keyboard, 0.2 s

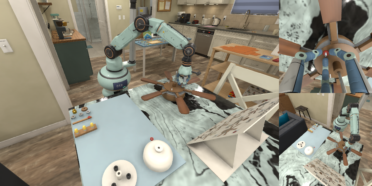R 316 475 795, 1 100 0, -93 1 -35, 22, tips 0 -19 147, 17 10 147, -17 9 147. Base. Camera 574, 0 57 82, 100 0 0

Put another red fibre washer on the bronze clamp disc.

> r9 z11 thumb 0 -6 0 index 5 3 0 middle -5 3 0
